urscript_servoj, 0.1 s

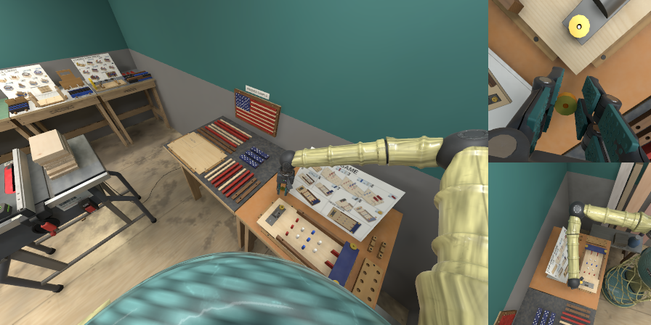R joints 96 35 58 109 -96 -63 -101, 666 -113 942, 0 -4 -100, 8 100 -4, 26. Torso joints 834. Base. Camera 129 12 1684, 69 11 -72, 16 -99 0
servoj([1.6762, 0.6082, 1.0036, 1.9003, -1.6725, -1.1068, -1.7623])
rq_move(197)
set_torso([0.834])
set_base([0.000, 0.000, 0.0000])

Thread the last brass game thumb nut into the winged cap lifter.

servoj([1.6962, 0.6314, 0.9744, 2.0236, -1.7250, -1.0851, -1.9957])
rq_move(255)
set_torso([0.832])
set_base([0.000, 0.000, 0.0002])
